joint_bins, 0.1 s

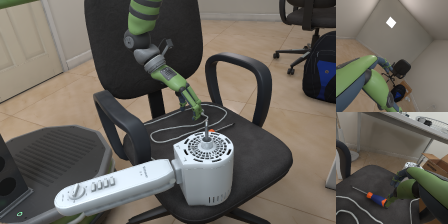R joints 70 69 -3 115 22 -62 28, 196 -630 560, 20 -10 -97, -40 -92 1, 55, tips 18 25 147, 23 95 144, 6 95 144. L joints -21 51 0 139 -4 -83 56, 533 -87 1014, 38 -88 -27, -92 -36 -12, 118, tips 15 27 141, 23 -110 144, 6 -110 144. Torso joints 525. Camera -432 -980 987, 72 47 -52, 50 -86 -10

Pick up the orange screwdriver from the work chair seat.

128 129 128 127 128 128 128 118 128 128 128 128 128 128 128 128 128 128 129 128 128 128 128 128 255 128 128 128 128 128 128 128 128 128 129
